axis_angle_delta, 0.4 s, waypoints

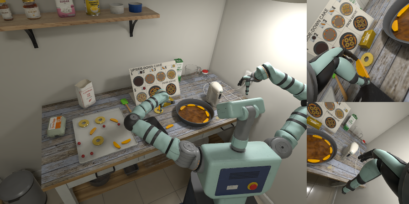R 470 -198 342, 0 0 -100, 100 0 0, 81, tips 13 -10 103, 18 89 104, 3 90 105. L 590 288 107, 0 0 -100, -100 1 0, 39, tips 12 -3 105, 13 -73 105, 6 -37 53. Base. Camera -410 458 964, 78 -9 -62, -9 -100 4

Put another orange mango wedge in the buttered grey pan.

right position: 0.0 -0.1 0.0; rotation: 0.90 0.38 0.22 0.1
left position: 2.4 -14.4 -2.4; rotation: -0.07 -0.06 -1.00 1.5; gripper: 2.5; thumb: 0.1 -0.8 0.0; index: 0.0 0.7 0.0; middle: 0.0 0.0 0.0
base: 0.0 0.0 0.0
